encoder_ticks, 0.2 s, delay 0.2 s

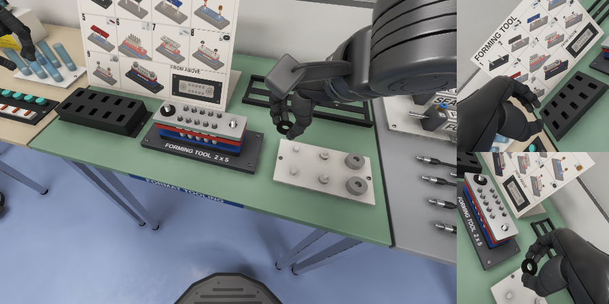R joints 131 46 -96 132 83 -76 72, 411 -103 125, -1 0 -100, 96 29 -1, 23, tips 15 27 124, 24 65 125, 6 66 125, -10 43 56, -22 42 51. L joints 125 73 -91 88 107 -73 -15, 531 392 180, 7 -4 -100, -84 53 -8, 18, tips 15 -30 125, 24 -63 126, 6 -63 125, -10 -40 66, -21 -39 60. Torso joints 177. Camera 158 1 397, 58 0 -81, 0 -100 0
3535,2576,961,3547,2987,1187,2868,23,15,27,124,24,65,125,6,66,125,-10,43,56,-22,42,51,3472,2874,1011,3053,3271,1219,1882,18,15,-30,125,24,-63,126,6,-63,125,-10,-40,66,-21,-39,60,177

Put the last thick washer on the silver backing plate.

3553,2376,931,3441,2967,1097,3130,8,16,44,119,23,58,123,6,58,122,-11,43,55,-22,42,51,3474,2874,1012,3054,3271,1217,1883,18,15,-30,124,24,-63,126,7,-64,125,-10,-40,66,-21,-39,60,176
